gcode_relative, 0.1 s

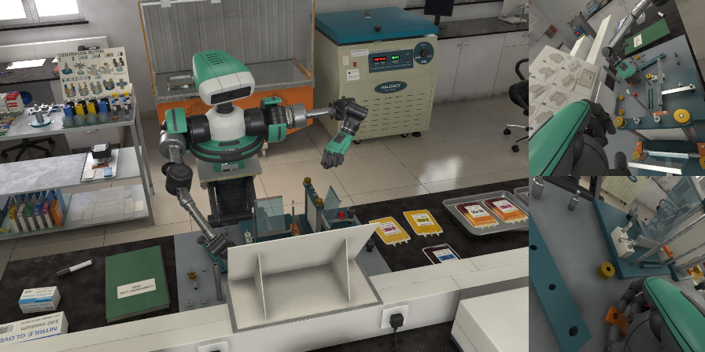R 566 -40 13, 7 6 -100, -69 72 0, 8, tips 17 30 106, 18 63 107, 6 44 69, -9 40 62, -21 39 56. L 428 343 313, 0 0 -100, -51 86 0, 16, tips 17 -26 106, 17 -69 108, 6 -44 74, -10 -40 66, -22 -39 60. Base. Camera 1816 -170 1187, -84 15 -52, 21 98 -4

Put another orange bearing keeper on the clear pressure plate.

T1 G91 G1 X-3.6 Y0.9 Z11.2 A0.0 B0.0 C-4.7 S0.0
T1 M100 (middle) 0.0 0.0 -1.9
T1 M100 (ring) -0.4 -0.1 -1.7
T2 G91 G1 X0.0 Y0.0 Z0.0 A0.0 B0.0 C0.0 S15.4
